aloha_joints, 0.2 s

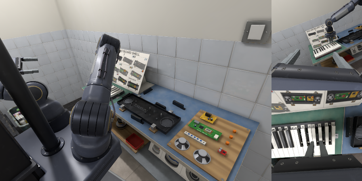R joints -33 72 16 55 -34 69 -110, 507 174 81, 4 0 -100, -25 -97 -1, 17. L joints -21 -53 -74 105 17 71 59, 217 487 296, 87 -44 -22, -49 -78 -38, 110. Torso joints 529. Base. Camera -137 -533 546, 70 51 -51, 54 -84 -10
[-0.371, -0.921, -1.291, 1.836, 0.293, 1.241, 1.031, 1.00, -0.579, 1.261, 0.273, 0.957, -0.591, 1.211, -1.918, 0.16, 0.529, 0.000, 0.000, 0.000]

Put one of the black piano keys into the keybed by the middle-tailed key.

[-0.370, -0.921, -1.290, 1.836, 0.293, 1.241, 1.031, 1.00, -0.544, 1.133, 0.225, 1.131, -0.653, 1.120, -1.895, 0.18, 0.528, 0.000, 0.000, 0.001]
